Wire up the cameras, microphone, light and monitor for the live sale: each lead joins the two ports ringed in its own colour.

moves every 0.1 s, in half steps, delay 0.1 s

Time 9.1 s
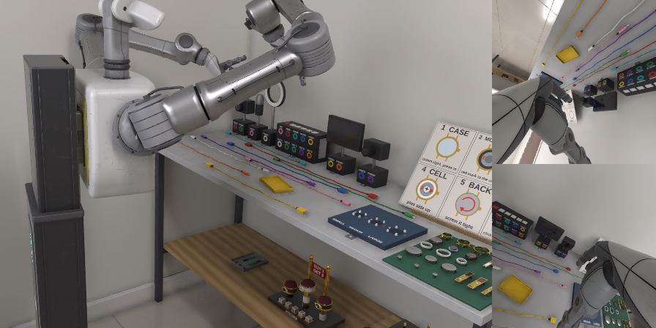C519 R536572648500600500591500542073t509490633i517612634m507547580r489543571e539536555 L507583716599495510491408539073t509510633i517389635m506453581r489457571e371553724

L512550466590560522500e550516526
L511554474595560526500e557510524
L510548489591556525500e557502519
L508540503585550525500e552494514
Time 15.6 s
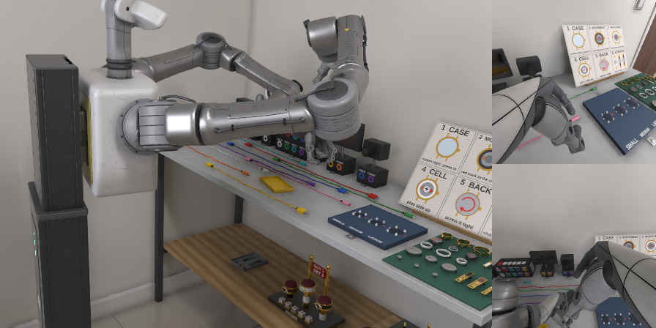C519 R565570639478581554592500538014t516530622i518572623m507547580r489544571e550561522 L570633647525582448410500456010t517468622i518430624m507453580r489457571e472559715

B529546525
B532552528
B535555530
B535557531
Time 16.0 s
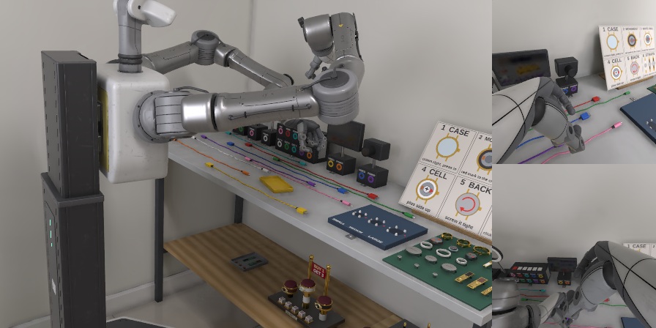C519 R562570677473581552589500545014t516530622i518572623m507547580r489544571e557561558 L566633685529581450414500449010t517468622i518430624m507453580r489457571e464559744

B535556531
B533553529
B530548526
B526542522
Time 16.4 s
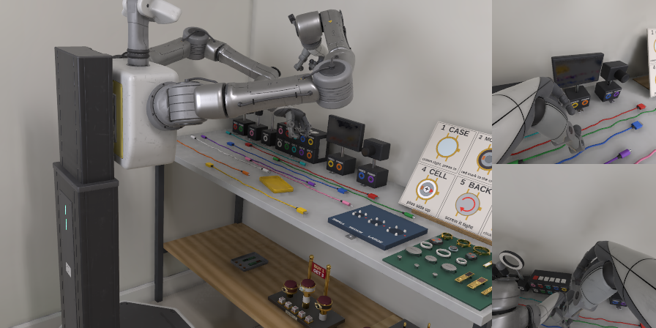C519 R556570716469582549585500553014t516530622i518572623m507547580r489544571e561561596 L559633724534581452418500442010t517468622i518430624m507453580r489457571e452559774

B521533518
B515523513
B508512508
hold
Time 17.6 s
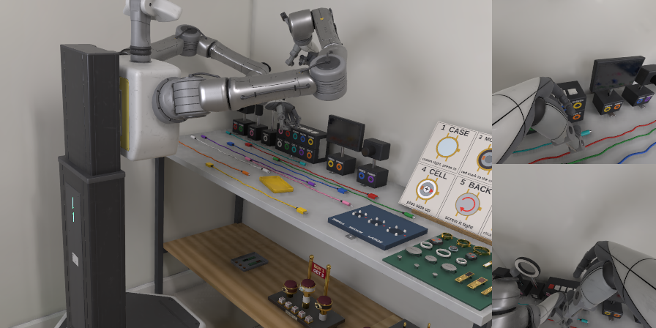C519 R552570734467581548583500556014t516530622i518572623m507547580r489544571e561561615 L555633742535581454421500439010t517468622i518430624m507453580r489457571e446559788

hold
L500520500
L504542499
L509560499
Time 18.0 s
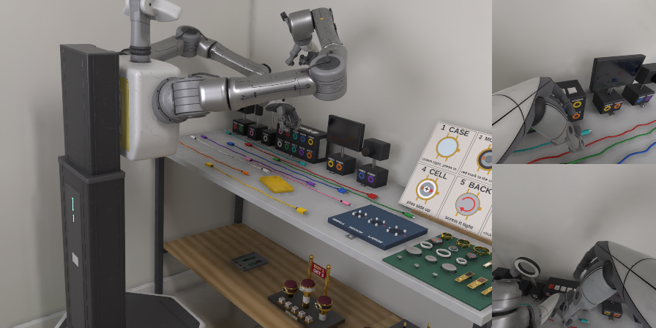C519 R552570734467581548583500556014t516530622i518572623m507547580r489544571e561561615 L556639742535581454421500439010t517468622i518430624m507453580r489457571e447562788

L513570498500502500500
L511574498
L511572499
L507558498501500498500
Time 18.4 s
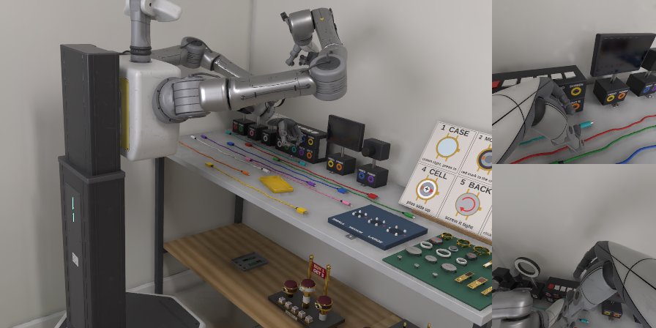C519 R552570734467581548583500556014t516530622i518572623m507547580r489544571e561561615 L559654742534581453420499440010t517468622i518430624m507453580r489457571e451574787

L504542499
L503520499
hold
hold
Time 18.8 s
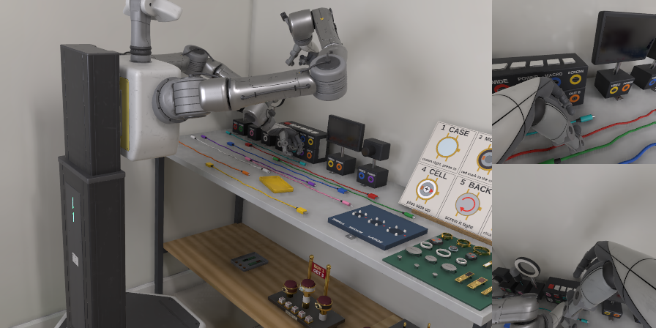C519 R552570734467581548583500556014t516530622i518572623m507547580r489544571e561561615 L560659742535581453420500440010t517468622i518430624m507453580r489457571e453579786

hold
L496498501
L498500499t500502500i500499500
L508506494500492500500i500498500
L518510489500484500500
L523514487500480500500t500501500
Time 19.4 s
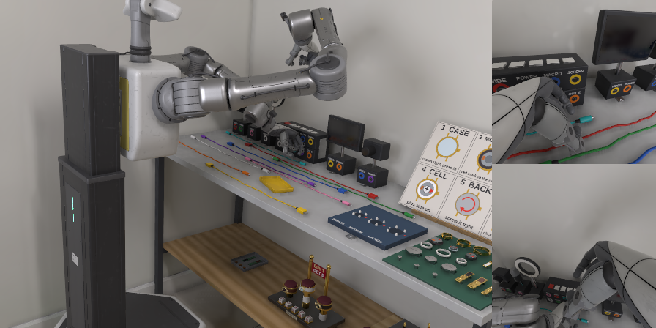C519 R552570734467581548583500556014t516530622i518572623m507547580r489544571e561561615 L562660741537581455423500436012t516470622i518429623m506453580r489457571e455582785

L527516490503480499500
L529524491502480501500
L527530494499482502500i499495501
L521534501i499493501
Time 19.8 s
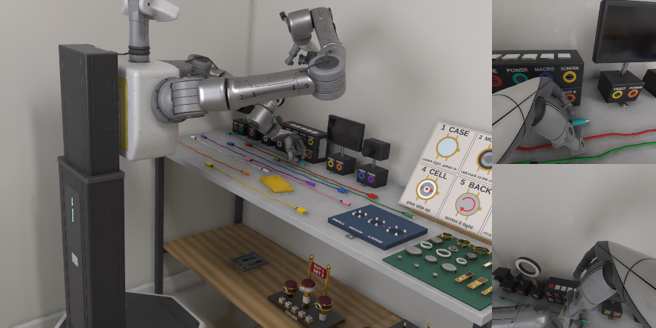C519 R551569733467581548583500556014t516530622i518572623m507547580r489544571e561561615 L567664738546581463435502424010t516470622i519435623m507453580r489457571e460589780

L513536506i499490501
L508528509i498488501e510504491
Li498487502
Li498486501
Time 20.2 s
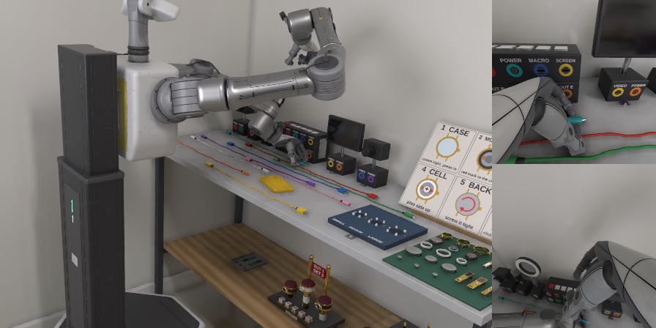C519 R551569733467581548583500556014t516530622i518572623m507547580r489544571e561561615 L567666737546581464435503424010t516470621i518434623m507453580r489457571e461590778

Lt500501502i498485502
L506514513i498484501
L506492513496502505500i498484501
L501468515t500503503i498484501
L483456524i497483501
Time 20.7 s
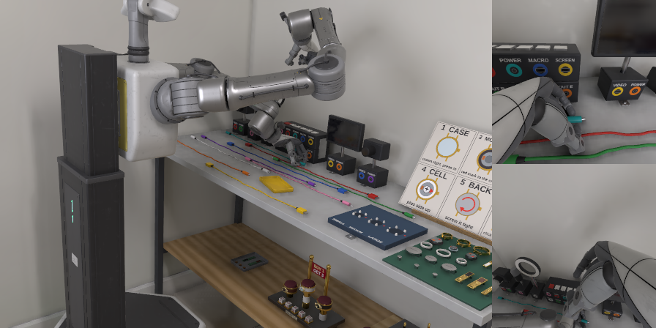C519 R552570733467581548583500556014t516530622i518572623m507547580r489544571e561561615 L567666737546581463435502424010t516469622i518433623m507453581r489457571e461589779

L464456532t500502500i498482501
L452468535t500500499i498483501
L455480527t500499499
L471492516i499496500
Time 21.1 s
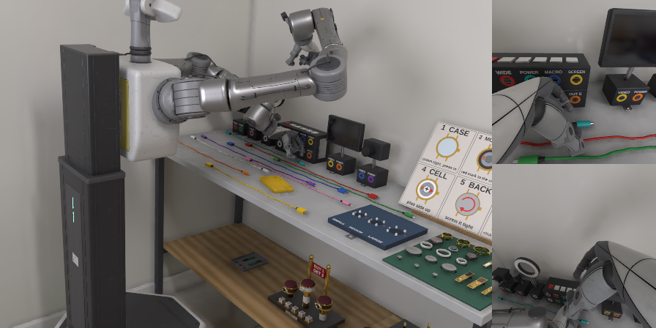C519 R552570734467581548583500556014t516530622i518572623m507547580r489544571e561561615 L560659742546581463435502424020t516471623i516416624m506453581r489457571e454583786

Li500506500
Li501512500
Li502512500
Li501507499
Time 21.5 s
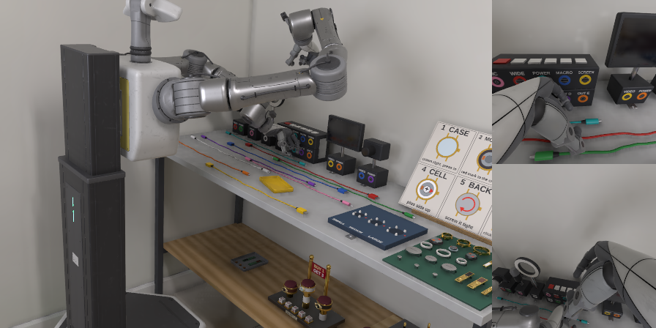C519 R552570734467581548583500556014t516530622i518572623m507547580r489544571e561561615 L558658743544581462435500424016t516470623i517423624m506453581r489457571e453583786

L498498499499502502500
L508502494496506505500t500501500
L520506490493512508500
L527510488490516509500
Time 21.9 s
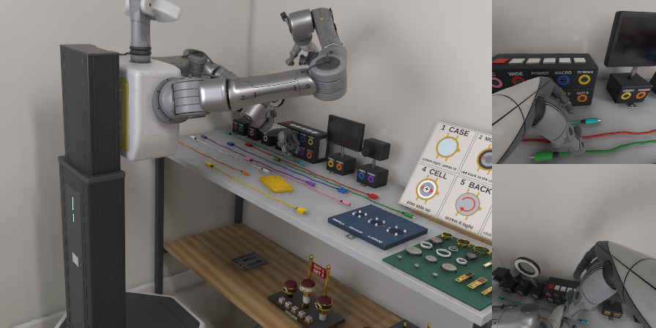C519 R552570734467581548583500556014t516530622i518572623m507547580r489544571e561561615 L559659742541582459432497426014t516471623i518427624m506453580r489457571e455582785

L528508486489516509500
L527510488490514509500
L530516493490514509500
L523526500i499493501
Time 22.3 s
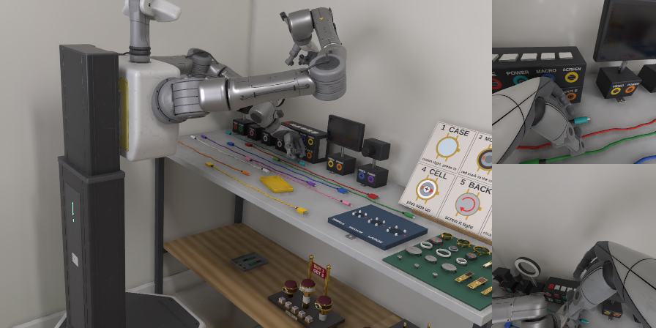C519 R551569733467581548583500556014t516530622i518572623m507547580r489544571e561561615 L564662738530581449425487435010t516471623i519436622m507453580r489457571e459582781

L515532505i498488502
L508528507498504506500i498483503
Li497480503
Li496476505
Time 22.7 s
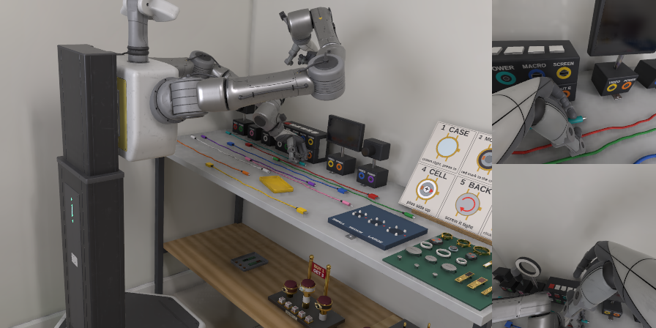C519 R551569733467581548583500556014t516530622i518572623m507547580r489544571e561561615 L566664737530581450423490437008t516471623i520441620m507453580r489457571e461584779

Li496473505
Li496470505
Li495467505
Lt500499500i495470506
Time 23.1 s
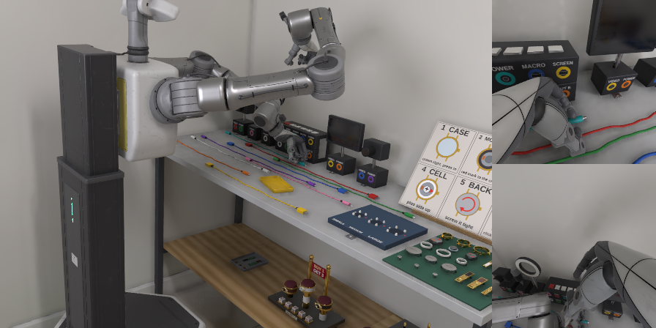C519 R551569733467581548583500556014t516530622i518572623m507547580r489544571e561561615 L565664737530581450423490437009t516472623i520440619m507453580r489457571e461584779

Lt501495500i498492506
Lt501494500i499497505
Lt501494500i499498505
L502514505493502508500t501494500i499497504
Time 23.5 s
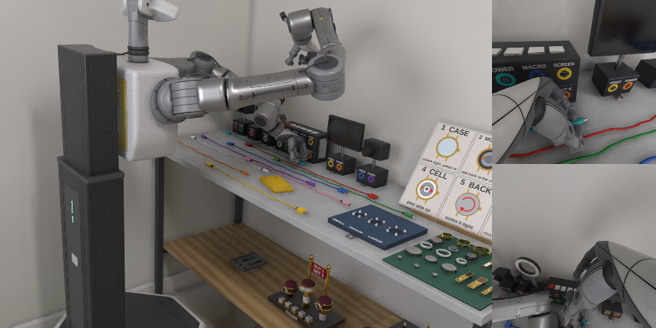C519 R552570734467581548583500556014t516530622i518572623m507547580r489544571e561561615 L567665738531581450424489436000t517466623i521448619m507453580r489457571e461584779

Lt501494500i499497505
Lt501494500i499497505
L501510503t501494500
Lt501493499
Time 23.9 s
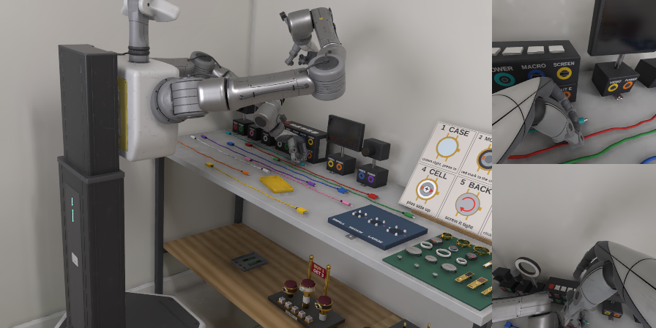C519 R551570734467581548583500556014t516530622i518572623m507547580r489544571e561561615 L567665738531581450423490437000t517462624i521450619m507453580r489457571e461584779

L501506504t501492499
L501500504t501495498i499495504m500500499
L497490501t501494497i499497503m500500497r500500498
L494482498t501494497m500500497r500500497
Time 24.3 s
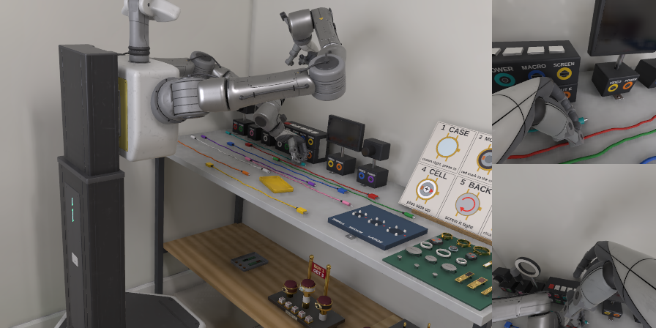C519 R552570734467581548583500556014t516530622i518572623m507547580r489544571e561561615 L567664738530581450424489436000t518459623i520447621m507453578r489457570e461584779

L489472494m500500497r500500497
L484466492m500500497r500500497e496482507
L482474490m500500497r500499497e497484503
hold
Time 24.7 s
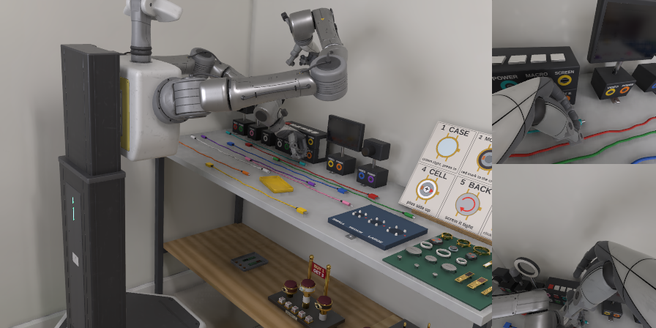C519 R552570734467581548583500556014t516530622i518572623m507547580r489544571e561560615 L565659737529581448424486436000t518459623i520446622m507453575r489456567e460579781

hold
hold
L496498501t501496499
Li500499501m500499499
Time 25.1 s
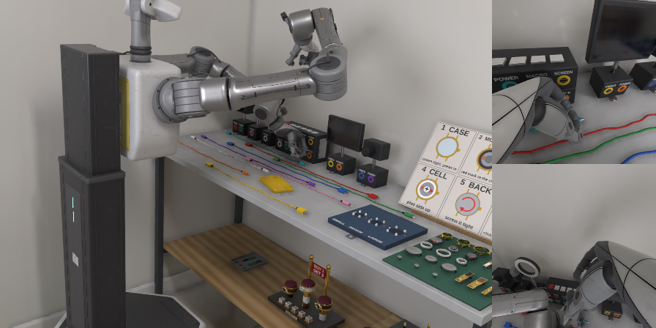C519 R552570734467581548583500556014t516530622i518572623m507547580r489544571e561561615 L565659737527581448424485437000t518459623i520446622m507453574r489456566e459579781

hold
L494496498
Lt501497498
Li500501500
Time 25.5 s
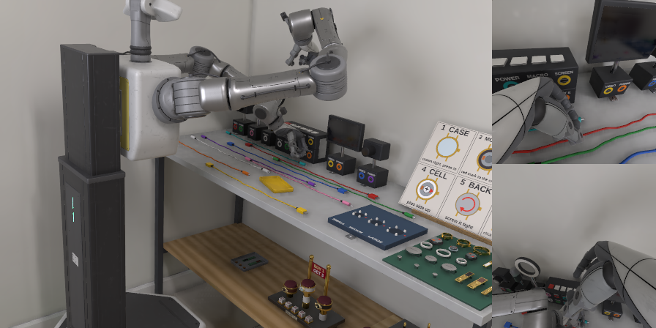C519 R552570734467581548583500556014t516530622i518572623m507547580r489544571e561561615 L564659736527581448424485437000t518458623i520446622m507452573r489456566e459579781

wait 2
L476498490501500498500
L454498480504500495500
L441498474506500494500
L438498471506500494500
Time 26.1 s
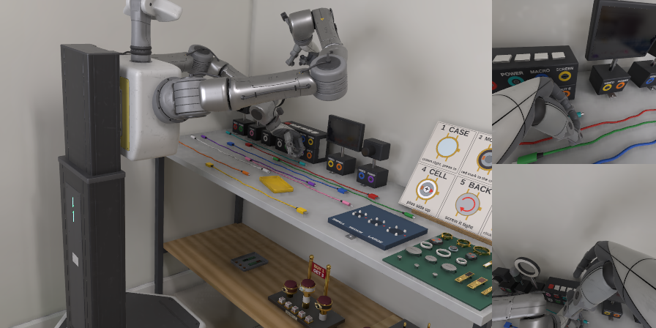C519 R552570734467581548583500556014t516530622i518572623m507547580r489544571e561561615 L559659734529581449423488437000t518459623i520446622m507452573r489456566e456577784

L436500470506500494500
L436500472506500494500
L438500472504500493500i500500501
L439500473504500493500i500500501
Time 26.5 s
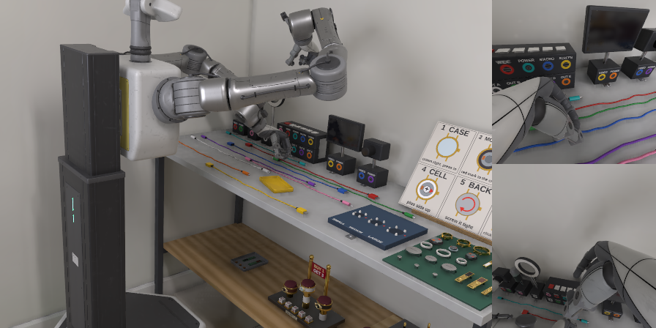C519 R552570734467581548583500556014t516530622i518572623m507547580r489544571e561561615 L546658728534581453423495436000t518459623i520446622m507452573r489456566e450580788

L447510476504502493500i500500499
L458522480504502495500i500501500
L477530488i500501500
L491532495
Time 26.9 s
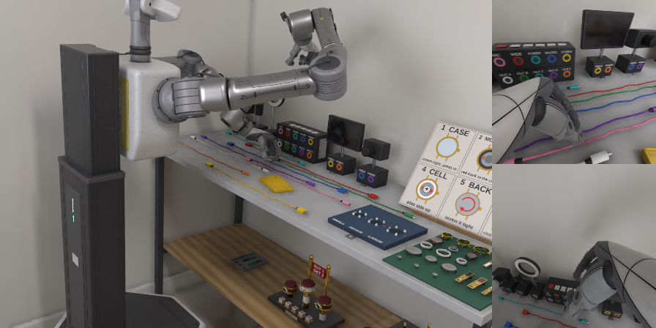C519 R552570734467581548583500556014t516530622i518572623m507547580r489544571e561561615 L536662724537581455423500437000t518458622i520445623m507452573r489456566e446586791

L498522499
hold
hold
hold
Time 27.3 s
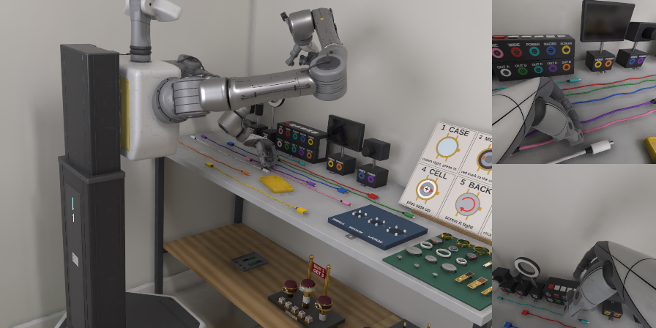C519 R552570734467581548583500556014t516530622i518572623m507547580r489544571e561561615 L536666724537581455423500437000t518458622i520445623m507452573r489456566e446589790

hold
hold
L500500500
hold
hold
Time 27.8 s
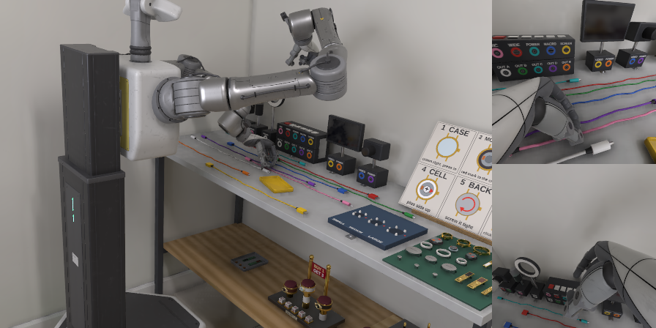C519 R552570734467581548583500556014t516530622i518572623m507547580r489544571e561561615 L536666724537581455423500437000t518458622i520445623m507452573r489456566e447589790

hold
Lt500499499i500499500m500500501
L497500501502498501500t499506500i499490501m500500502r500501502
Lt498514500i498482501r500501505
L498500499t497516500i497481500m500500502r500501505
Lt498511500i498488500m500501505
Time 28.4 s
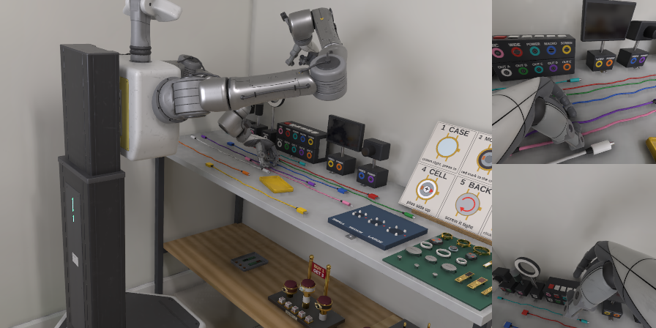C519 R552570734467581548583500556014t516530622i518572623m507547580r489544571e561561615 L536666724537582456423500436013t516470622i518429624m507452575r489457570e447589790

L498496499t499506500
L498488499i500499500
L498476499t500501500i500501500e502480501
L498464499t500499500e501468503
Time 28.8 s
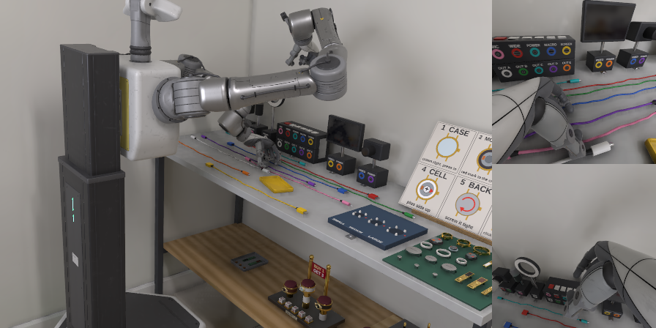C519 R552570734467581548583500556014t516530622i518572623m507547580r489544571e561561615 L536664724537582456423500436020t515475622i517424624m507453580r489457571e447587790

L498456499e499466502
L498456499e499468502
L498462499e497474501
L498476499e500482500
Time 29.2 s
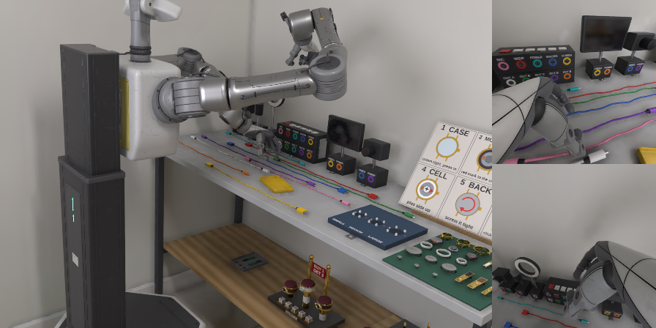C519 R552570734467581548583500556014t516530622i518572623m507547580r489544571e561561615 L536655724537582456423500436019t516474622i517425624m507453580r489457571e447580790

Le500494500
hold
hold
L504480506t500498500i500502500
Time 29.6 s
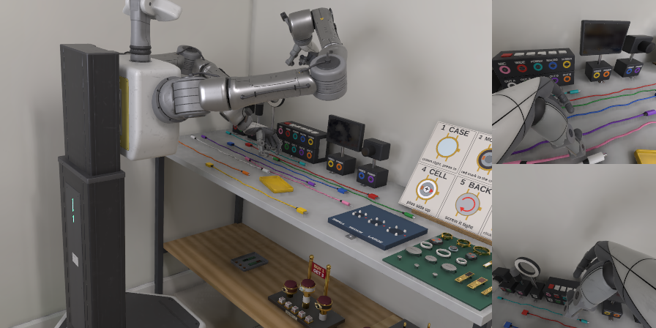C519 R552570734467581548583500556014t516530622i518572623m507547580r489544571e561561615 L536654724537582456423500436019t516474622i517425624m507453580r489457571e446579791

L516460516t501495500i501505500
L531452532500504500500
L545460543t500498499i500502499e502456494
L558486553499504497500t500494499i500506498m500500498r500500498e510472491
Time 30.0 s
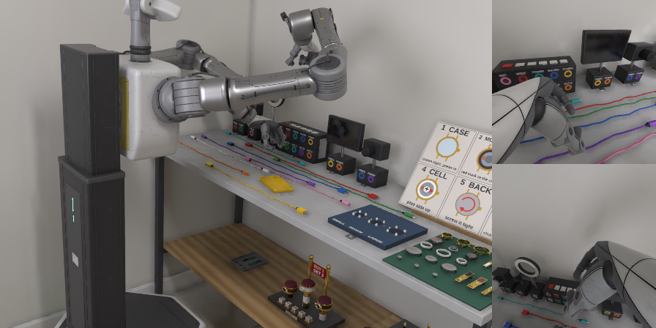C519 R552570734467581548583500556014t516530622i518572623m507547580r489544571e561561615 L543646730536582455422500437012t516470622i518429623m507453580r489457571e446571790

L561512557499506497500t500499500i500501500m500499500r500500501e519498487
L556534553t500496499i500504499m500500499r500500499
L547544543t500501501i500498501m500500502r500500501
L532544530501502498500
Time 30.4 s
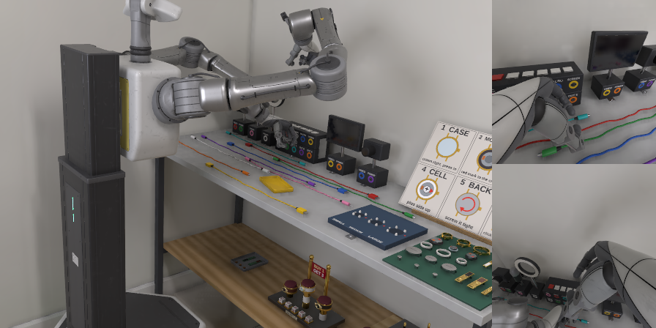C519 R552570734467581548583500556014t516530622i518572623m507547580r489544571e561561615 L555652741535581453420500440008t517467621i518432623m507453579r489457570e450573788

L519536519
L508520509t500501500
hold
hold
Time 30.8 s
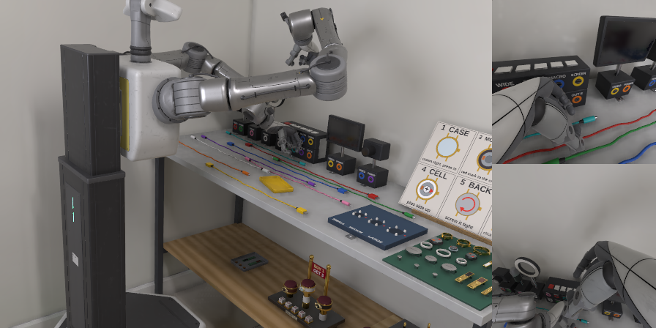C519 R552570734467581548583500556014t516530622i518572623m507547580r489544571e561561615 L558657743535581453420500441010t517468622i518430623m507453581r489457571e452576787

hold
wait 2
L496500499
hold
hold
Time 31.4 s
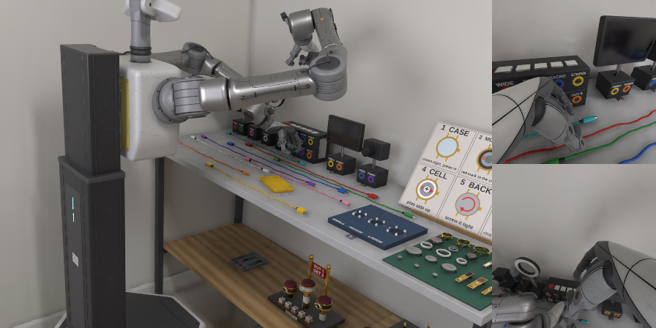C519 R552570734467581548583500556014t516530622i518572623m507547580r489544571e561561615 L558657743535581453420500440011t517469622i518430623m507453581r489457571e452576787

hold
L516508491500494500500
L534518480499488502500
L543528474499486502500
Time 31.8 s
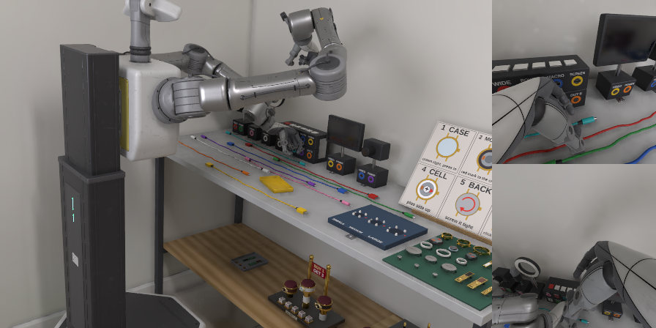C519 R552570734467581548583500556014t516530622i518572623m507547580r489544571e561561615 L562659741536581454422500437010t517469622i518431623m507453581r489457571e455579784

L539530479500486500500
L526532492
L515534501i499492502
L506526506i498490502
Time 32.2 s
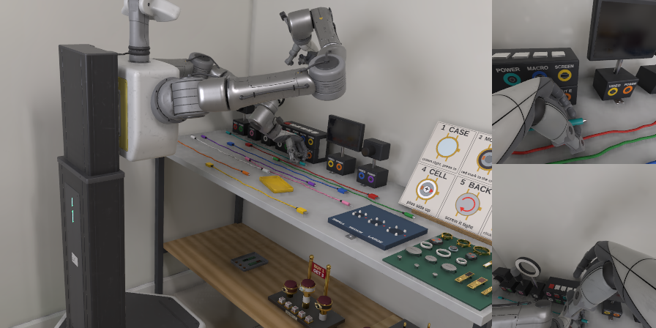C519 R551569733467581548583500556014t516530622i518572623m507547580r489544571e561561615 L567665737541581458427501432007t517469622i519438622m507453581r489457571e460587780

L503516510i498488502
Li498487502
Li498486502
Li498484502
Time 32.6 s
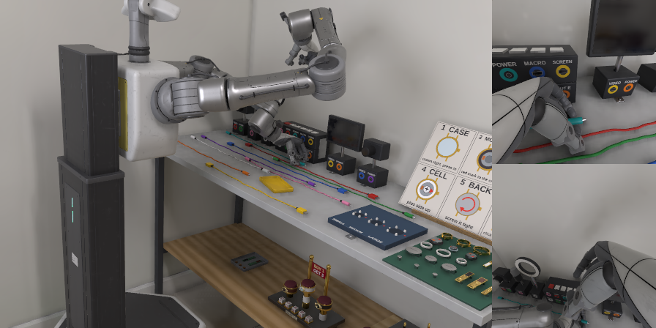C519 R551570733467581548583500556014t516530622i518572623m507547580r489544571e561561615 L567666737542581459427503432007t517469622i519437623m507453581r489457571e460588780

Li497483502
Li497482502
Lt500497500i499495501
Lt501495500i500498501
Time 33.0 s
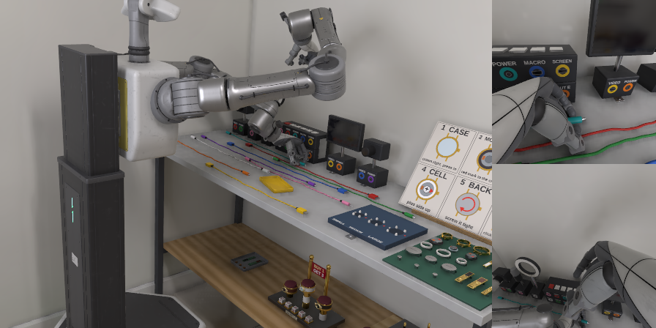C519 R551570733467581548583500556014t516530622i518572623m507547580r489544571e561561615 L567666737542581459427503432007t517468622i519435623m507453581r489457571e460588780

Li500498501
Lt501495500i499496501
Lt501495500
Lt500498499i500500501m500500499
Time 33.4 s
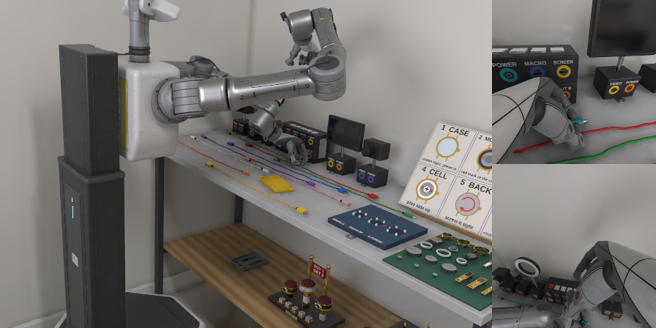C519 R552570733467581548583500556014t516530622i518572623m507547580r489544571e561561615 L567666737542581459427503432000t517463622i519440622m507453581r489457571e460588780

Lt501494498i501505499m500500497r500499498
Lt501490496i502509496m500500496r500500497
L499502504t501488497i501508496m500500496r500500497
L499496504t501488496m500500497r500500497
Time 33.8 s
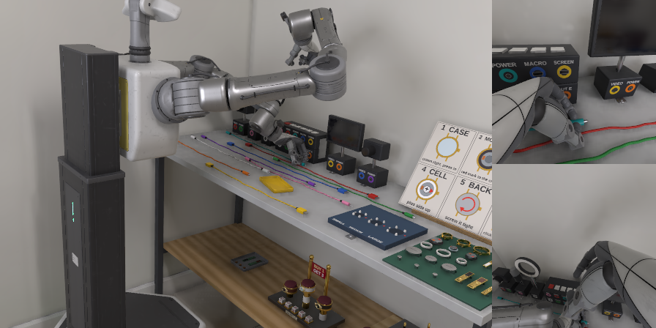C519 R552570734467581548583500556014t516530622i518572623m507547580r489544571e561561615 L567666738541581458427501432000t517464622i520443623m507453576r489457568e460587780

L497488501t501487496m500500497r500500497
L494478500t501487496i502509495m500500497r500500497
L489470496
L484468492t501488496m500500497r500499497
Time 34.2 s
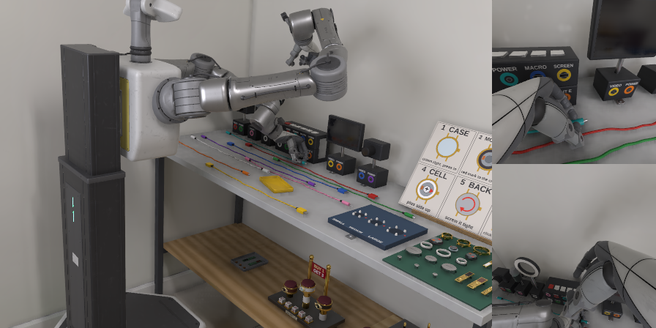C519 R552570734467581548583500556014t516530622i518572623m507547580r489544571e561561615 L566662738539581457426500432000t517462623i520442624m507453573r489456565e460584780

L484474490t501488495m500500497r500499497
hold
L496496499t501488495m500499497r500499498
hold
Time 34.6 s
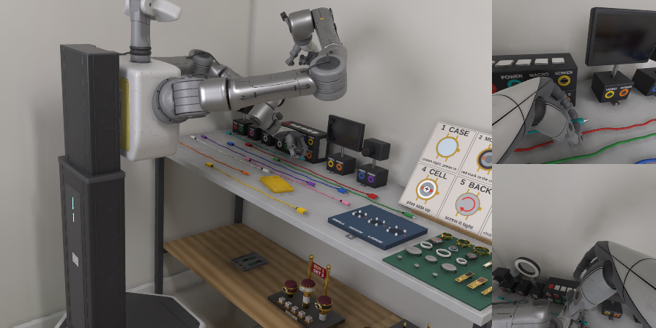C519 R552570734467581548583500556014t516530622i518572623m507547580r489544571e561561615 L565660736539581457426500433000t518462623i520442624m507453570r489455562e459582781

hold
Lt501488496m500499499r500499499
hold
hold
hold
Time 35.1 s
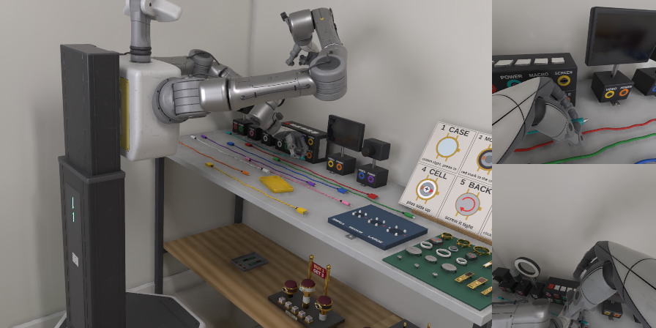C519 R552570734467581548583500556014t516530622i518572623m507547580r489544571e561561615 L565659736539581457426499433000t518462623i520442624m507451568r489454560e459582781

L475498492
L456498481
L443498474
L439496473e479500518
